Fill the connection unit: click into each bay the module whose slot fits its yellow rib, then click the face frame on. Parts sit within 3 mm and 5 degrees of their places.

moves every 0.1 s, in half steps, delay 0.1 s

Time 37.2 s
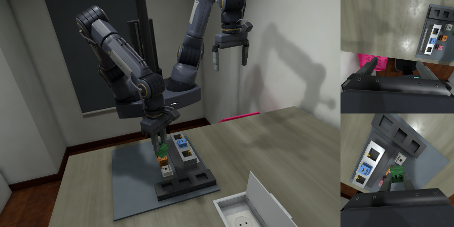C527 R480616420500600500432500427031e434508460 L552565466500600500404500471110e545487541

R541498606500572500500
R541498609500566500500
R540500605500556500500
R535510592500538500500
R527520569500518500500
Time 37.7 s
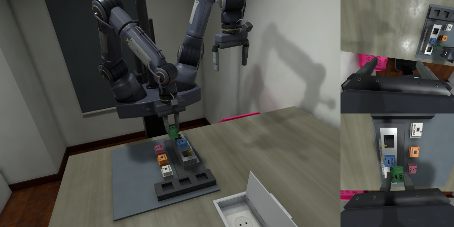C527 R491616447500600500404500472031e446500473 L552565466500600500404500471110e545487541

R514526542501508499500
R506522520
R500512506
R499504501
hold
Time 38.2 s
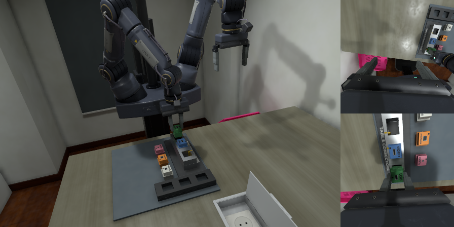C527 R493621452500600500403500475031e450501474 L552565465500600500404500471110e545487541

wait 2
R499500501
R499504501
R499508501
R499510501
R499510501
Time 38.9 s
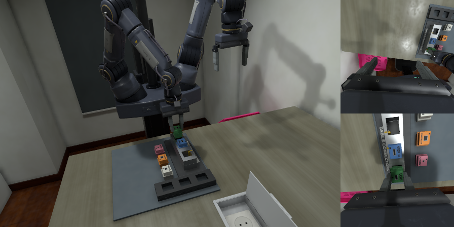C527 R493623452500600500403500475031e451502474 L552565466500600500404500471110e545487541

R497510500
R497510500
R499512501
R499512501
R499510501
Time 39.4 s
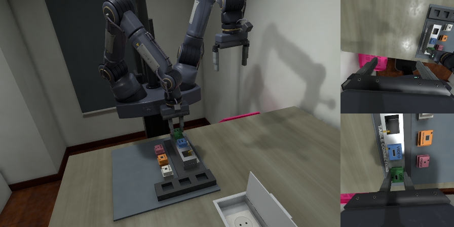C527 R493626452500600500403500475031e452503473 L552565466500600500404500471110e545487541

R499512501
R499514501
R499514501
R499514501
R499518501
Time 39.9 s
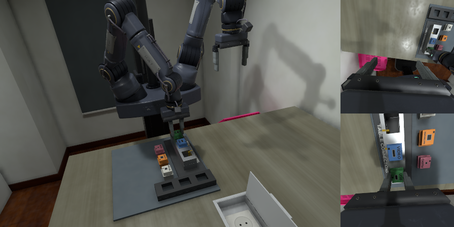C527 R493628452500600500403500475031e454504472 L552565466500600500404500471110e545487541

R499522501
R499520501
R499522501
R499500501
hold
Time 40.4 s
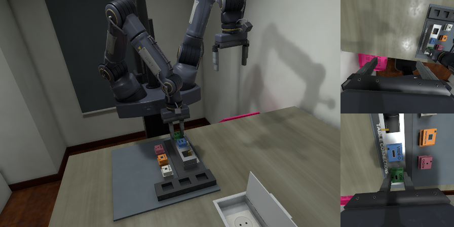C527 R493629452500600500403500475031e454505471 L552565466500600500404500471110e545487541

hold
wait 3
R499498501
R499496501
hold
hold
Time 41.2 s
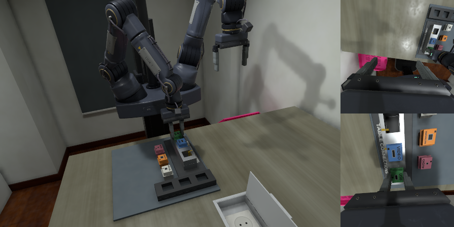C527 R493629452500600500403500475031e454505472 L552565465500600500404500471110e545487541

R499496501500498500517
hold
hold
hold
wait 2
R499492501
